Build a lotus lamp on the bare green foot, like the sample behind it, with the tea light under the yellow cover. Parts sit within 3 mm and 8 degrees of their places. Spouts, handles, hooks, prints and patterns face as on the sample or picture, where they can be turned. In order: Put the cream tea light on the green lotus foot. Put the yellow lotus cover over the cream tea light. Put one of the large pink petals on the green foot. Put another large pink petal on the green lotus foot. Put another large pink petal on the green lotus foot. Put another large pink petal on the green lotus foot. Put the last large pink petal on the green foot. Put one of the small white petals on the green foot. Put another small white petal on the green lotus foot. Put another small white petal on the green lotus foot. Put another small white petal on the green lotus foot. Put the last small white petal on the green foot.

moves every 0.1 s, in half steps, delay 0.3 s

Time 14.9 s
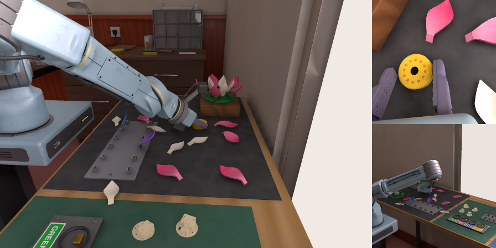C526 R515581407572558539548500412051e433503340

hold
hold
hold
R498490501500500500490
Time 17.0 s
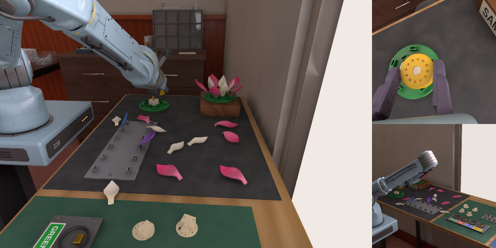C526 R482567446524558578596500471044e434491348

R492504510
hold
hold
hold
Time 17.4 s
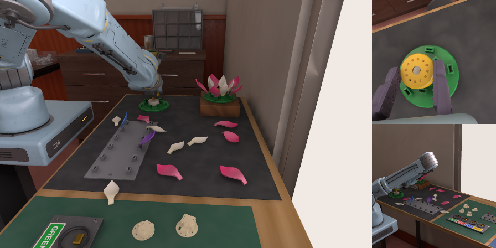C526 R477570452514558580598500482044e439494350

R502510499
R503518501
R503522501
R500522500
R500522500
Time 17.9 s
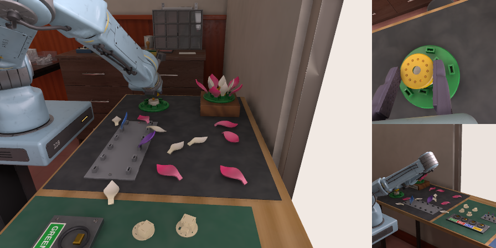C526 R477570452514558580598500482044e440495351

R500522500
R500516500
R500512500
hold
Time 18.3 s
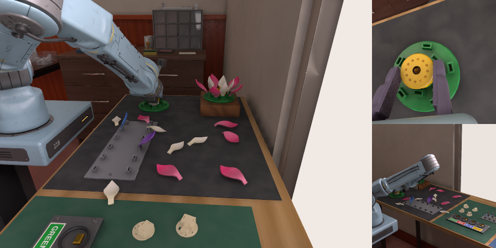C526 R478575452514558580598500482044e442499350

R500502500
hold
hold
R502500499501500502510
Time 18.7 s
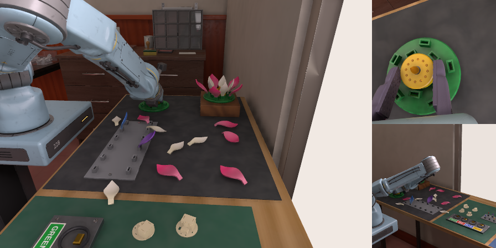C526 R478578452514558580598500482044e444501350

R502500499501500502506
R504500500
R504500500
hold
hold
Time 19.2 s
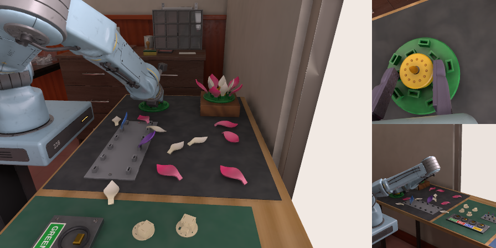C526 R478578452514558580598501482050e444502350

hold
R500490496
R500480488497500499500
R507472470491494501500
R517472452485488502500e471446506
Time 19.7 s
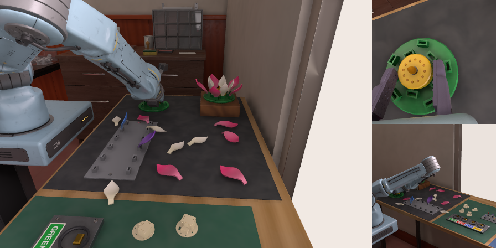C526 R478578452514558580598501482050e444502350

R530484434478484502500e476446515
R537498423473480502500e487446529
R540504421471478502500e499456536
R541504418468476501495e503466536
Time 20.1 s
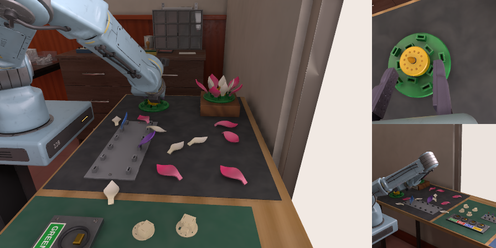C526 R480573446510563577599501487050e439493351

R541504418467476499500
R543504417467476497500
R543504417469478496500
R545504418469478496500
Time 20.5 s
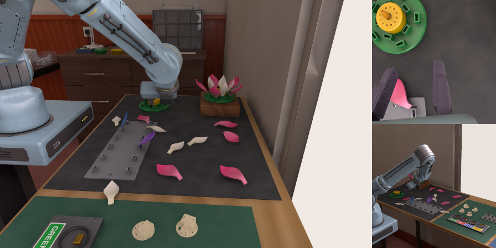C526 R488573429498578563600501502050e437484357

R544504419468476494500
R545504418469476491500
R545504418469476488500e517504516
R545504418469478488500
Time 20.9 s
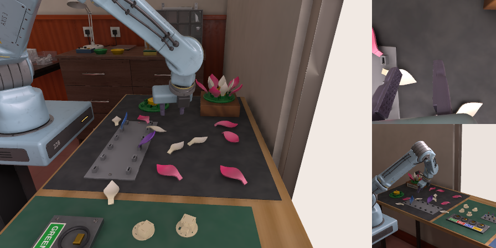C526 R498573408491591539598501521045e441480365

R545504418469478488500
R546502419471476487500
R546502422473476486500
R544504423474478485500
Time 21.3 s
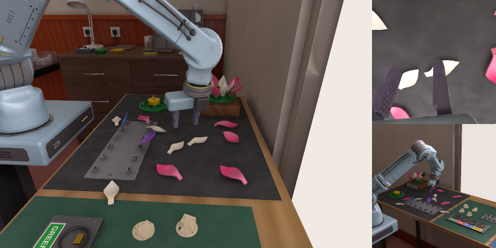C526 R507574392493598519593500536045e443480367

R543504429477480486500e508512497
R541502433479480485500e507514493
R536502437479482485500e504510495
R533502444482484486500
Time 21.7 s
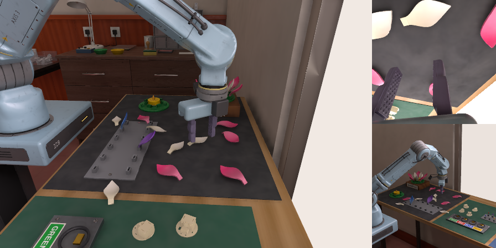C526 R516574375501600499586500551045e446482369

R527502460486488490500
R516500473491492494500
R507500489
hold
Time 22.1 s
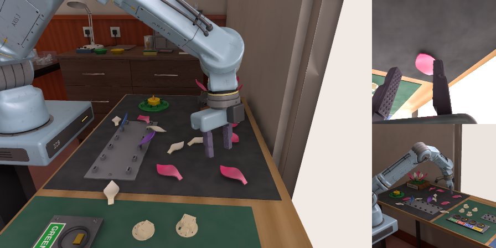C526 R524574362512598485579500562045e447484368

hold
hold
R504510500
R508520495499498498500
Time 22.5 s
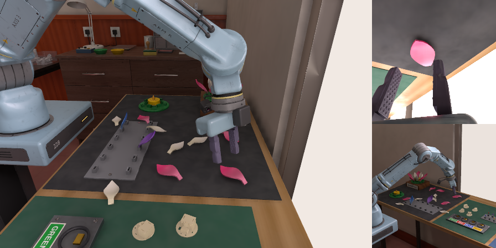C526 R526574358515597482576500564045e447485368

R513534490
R513538490500498500500
R508534495500498500500
R502522499
R498510501
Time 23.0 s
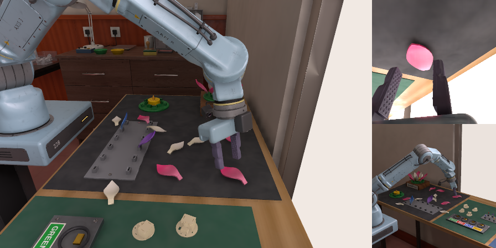C526 R528578357516597481576500565045e449488367

R500504500
hold
R500500500500500500476
hold
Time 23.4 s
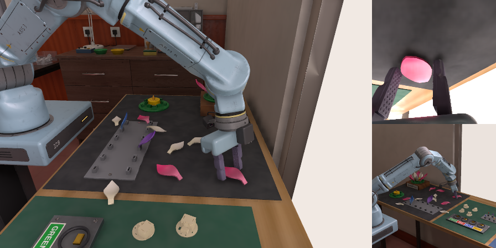C526 R529584356516597482575500566045e451491367

hold
hold
hold
hold
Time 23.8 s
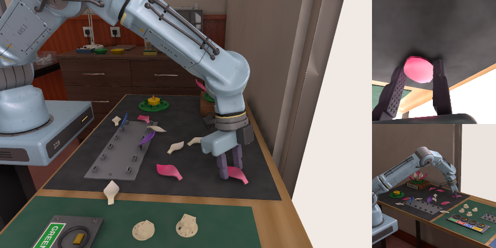C526 R529584356516597481575500566036e451491367

hold
hold
R500490500
R497478507501502502490
R486468527505508504500
